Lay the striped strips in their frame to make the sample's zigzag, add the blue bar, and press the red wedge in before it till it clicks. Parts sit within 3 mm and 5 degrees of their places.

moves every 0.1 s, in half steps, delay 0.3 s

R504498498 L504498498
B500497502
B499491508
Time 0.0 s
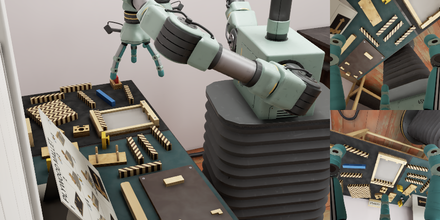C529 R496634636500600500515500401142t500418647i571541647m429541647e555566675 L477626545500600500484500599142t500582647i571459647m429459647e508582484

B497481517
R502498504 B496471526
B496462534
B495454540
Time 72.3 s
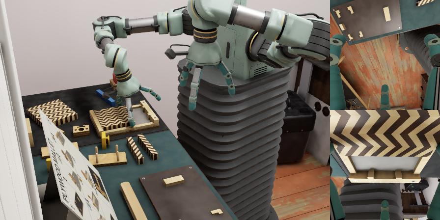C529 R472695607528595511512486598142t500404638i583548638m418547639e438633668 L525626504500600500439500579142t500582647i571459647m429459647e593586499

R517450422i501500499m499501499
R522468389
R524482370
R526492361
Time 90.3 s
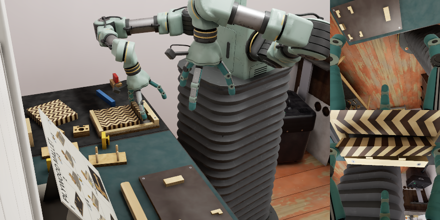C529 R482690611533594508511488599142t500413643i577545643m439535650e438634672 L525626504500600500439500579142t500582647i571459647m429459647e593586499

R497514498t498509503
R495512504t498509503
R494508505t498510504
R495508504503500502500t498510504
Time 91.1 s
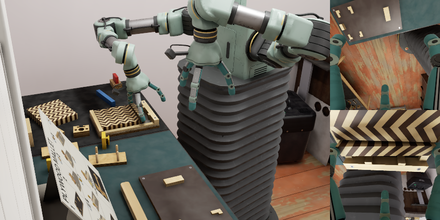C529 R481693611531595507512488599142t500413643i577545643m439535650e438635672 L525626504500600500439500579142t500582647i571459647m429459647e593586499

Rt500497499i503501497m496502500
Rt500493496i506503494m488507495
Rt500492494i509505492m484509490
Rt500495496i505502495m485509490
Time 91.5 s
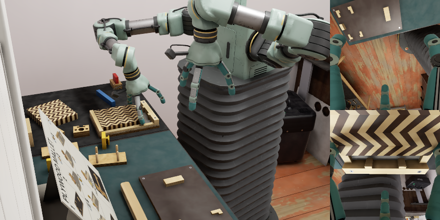C529 R481695610530595511512485598142t500411642i579547642m438536649e438635669 L525626504500600500439500579142t500582647i571459647m429459647e593586499

Rt500499499i501500500m490506493
Ri496497503m494503496
hold
Rm498501499
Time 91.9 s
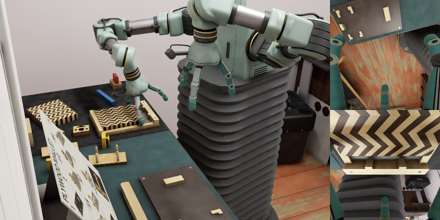C529 R481695610530595512513484598142t500403637i586550635m424544642e438635668 L525626504500600500439500579142t500582647i571459647m429459647e593586499

hold
hold
R499472504t500499499i502501499m498501499
R493448510
R469440534499494502500m499501499
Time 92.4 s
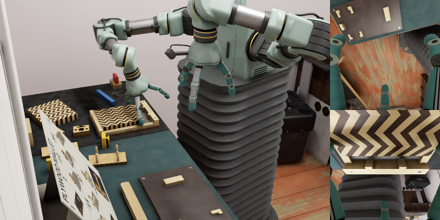C529 R481695610530595512512484598142t500404638i583548638m417548638e438635668 L525626504500600500439500579142t500582647i571459647m429459647e593586499

R441450564499488502500
R421468591500484500500
R407484605500482500500
R401492610500482500500
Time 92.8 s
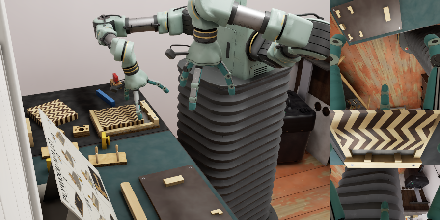C529 R479689612529595512511484598142t500403637i584548637m416548637e437632670 L525626504500600500439500579142t500582647i571459647m429459647e593586499

R399496612500482500500
R399498612500482500500
R401498610499482502500
R402500609499480502500
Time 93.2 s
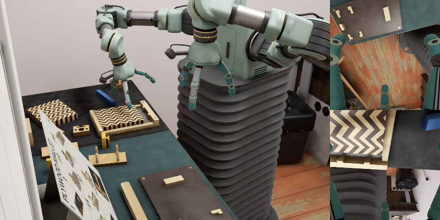C529 R465686627528595514502485599142t500403637i584549637m416549637e439626687 L525626504500600500439500579142t500582647i571459647m429459647e593586499

R407504602500482503500
R430516582502484501500
R452530559502488501500
R476528535
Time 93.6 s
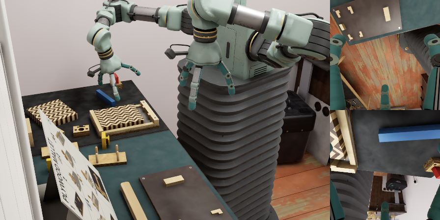C529 R449686644527595516493486599142t500403637i584549637m416549637e444622703 L525626504500600500439500579142t500582647i571459647m429459647e593586499

hold
hold
hold
hold
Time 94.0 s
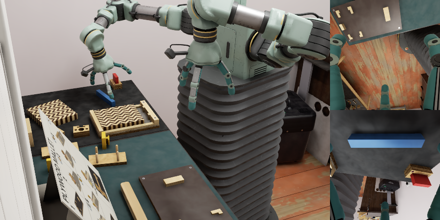C529 R442690654525595518487485598142t500403637i584549637m416549637e447622709 L525626504500600500439500579142t500582647i571459647m429459647e593586499

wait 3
R502498497
hold
hold
R503496500
hold
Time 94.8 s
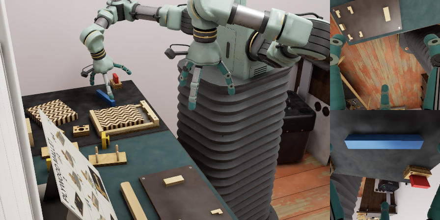C529 R441691654525595518487485598142t500403637i584549637m416549637e447622710 L525626504500600500439500579142t500582647i571459647m429459647e593586499

hold
R506514505
R511530508t500504503i497498503m504498503
R514542511t500512508i490494508m511494508
R514542511t500512508i489494508m511494508
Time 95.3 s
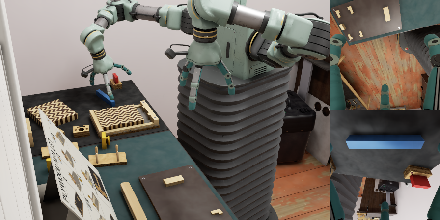C529 R442691654525595518487485598142t500403637i584549637m416549637e447622710 L525626504500600500439500579142t500582647i571459647m429459647e593586499

R510530507t500511506i489494507m510494507
R506516505t500502501i499500501m510494504
Rt500499499i497497502m501499501
Rt500502500i492493504m503498501
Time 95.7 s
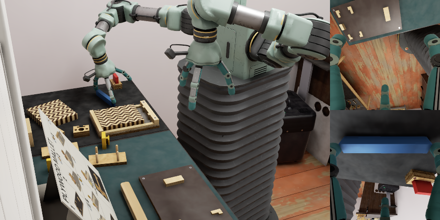C529 R443697655525595518487485598142t500412644i577545643m425544644e447625710 L525626504500600500439500579142t500582647i571459647m429459647e593586499

Rt500507502i487490506m507496502
Rt500509504i487490506m509495503
Rt500513506i486488507m510494504
hold
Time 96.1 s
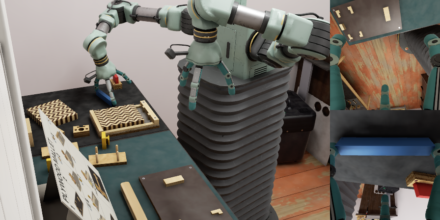C529 R443698655525595518487485598142t500411643i576545643m430540647e448625711 L525626504500600500439500579142t500582647i571459647m429459647e593586499

Rt500512505i488487506
Ri489486506
R503496502
R503478502
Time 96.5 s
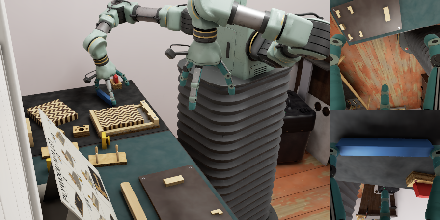C529 R443698655524595518487485598142t500412644i573546644m441534651e448625711 L525626504500600500439500579142t500582647i571459647m429459647e593586499

R506452499t499512504i490485506m501500500
R518422486500504500500
R534406468498508499500
R561414443500512497500
R581434423498514496500
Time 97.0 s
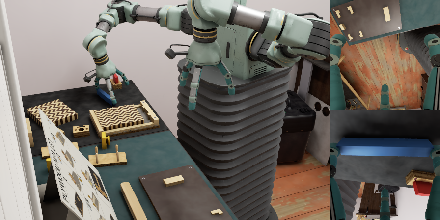C529 R444696655525595518487485598142t500413644i574546644m442533651e448625711 L525626504500600500439500579142t500582647i571459647m429459647e593586499

R598458408498516496500t499512504i490484506
R605478402498516496500t499512504
R608488399498516496500t499512504
R609494400498516496500t499512505
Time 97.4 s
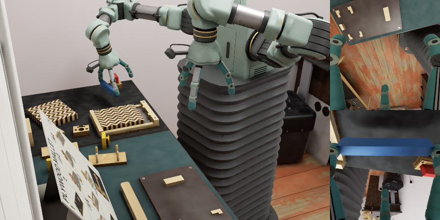C529 R450683648526595516492486599142t500413644i574546644m443533651e446621708 L525626504500600500439500579142t500582647i571459647m429459647e593586499

R609496400498518496500t499512505
R609498400498518496500t499512505i490484506
R604504403498518496500t498512504
R595512412498516496500t498512504
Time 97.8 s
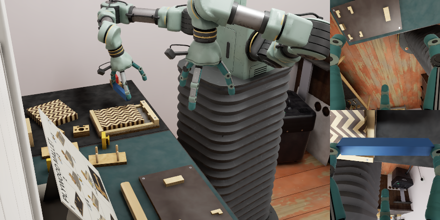C529 R465681633529595513500487599142t500413644i575546644m443533651e441623695 L525626504500600500439500579142t500582647i571459647m429459647e593586499

R570528435497512498500t498513504
R544540463497508498500t498513505e501534453
R522534484t498512505
R508522496t498512505
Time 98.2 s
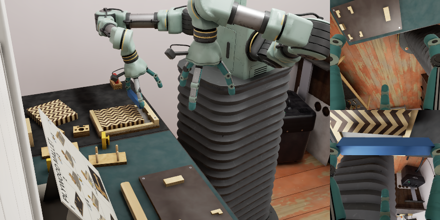C529 R481682617532594510508487599142t500413644i576545644m443533651e438628677 L525626504500600500439500579142t500582647i571459647m429459647e593586499

Rt498513504
Rt498513504
Rt498513504
Rt498512505
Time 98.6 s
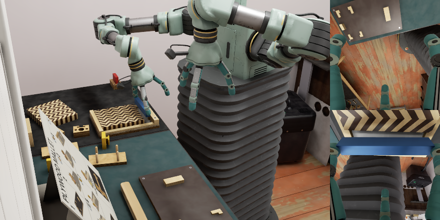C529 R486687612533594508511488599142t500412644i576545644m443533651e438633671 L525626504500600500439500579142t500582647i571459647m429459647e593585499

Rt498512505
Rt498513505
Rt498513505
R499498504t498513504
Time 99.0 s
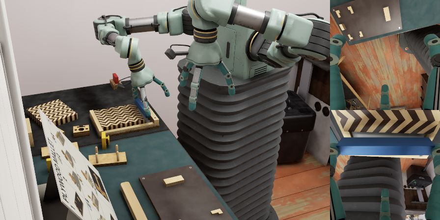C529 R486687612533594507512488599142t500413644i576545644m443533651e438633671 L525626504500600500439500579142t500582647i571459647m429459647e593586499

Rt498513504
Rt498513504
Rt498513505
Rt498513505
Rt498513505
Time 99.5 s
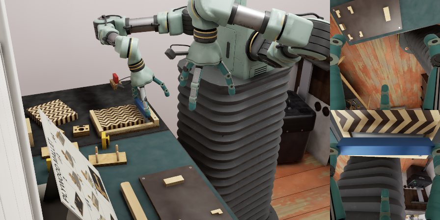C529 R486687612533594507512488599142t500413644i576545644m443533651e438633672 L525626504500600500439500579142t500582647i571459647m429459647e593586499

Rt498513505
Rt498513505i490485506
R502500501498502499500t498513505
R500506500t498513504
R502514501t498512504i489485506
R502520501498502499500t498512504
R502522501t498512504
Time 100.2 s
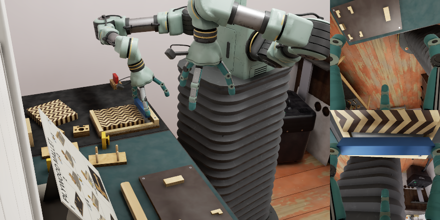C529 R486688612533594507512488599142t500413644i576545643m443533651e438633672 L525626504500600500439500579142t500582647i571459647m429459647e593586499

R499518504t498512504
R495512506t498512504
R495508506502500501500t498512504
R496508505503500502500t498512504
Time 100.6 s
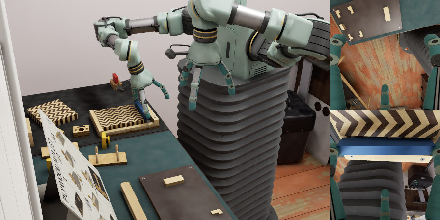C529 R486691612534594506513489599142t500413644i576545643m443533651e438635673 L525626504500600500439500579142t500582647i571459647m429459647e593586499

R497508500506500502500t499506503i495493504
R497510498508500503500t500501501i501501500
R498508496508500503500t500500501i502501498m499501500
Rt500499499i503501498m497502500
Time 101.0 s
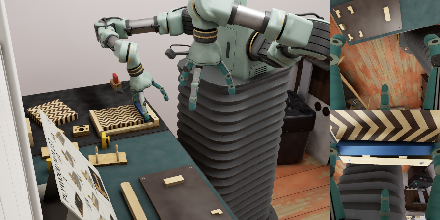C529 R485692613534594507513488599142t500412643i576545644m443533651e438636673 L525626504500600500439500579142t500582647i571459647m429459647e593586499

Rt500498498i503501497m496502499
Rt500494495i506503495m488507495
Rt500492494i507503494m481510490
Rt500495496i504501497m482510490
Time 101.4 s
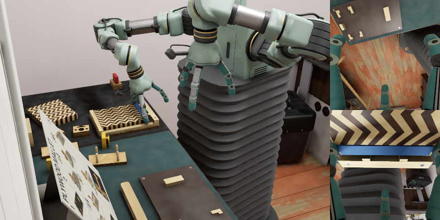C529 R485694612532594510513485598142t500410643i578547642m441535651e438636671 L525626504500600500439500579142t500582647i571459647m429459647e593586499

Rt500499499i500499500m487507492
hold
Rt500501501m496502497
hold
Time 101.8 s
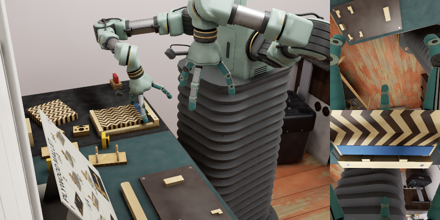C529 R485694612532594511513485598142t500403637i584549637m423544642e438636670 L525626504500600500439500579142t500582647i571459647m429459647e593586499

hold
R500470503500502500500
R496444509500506503500
R481428538502518507500
R461432574503532512500t500505503i496498503m502499502
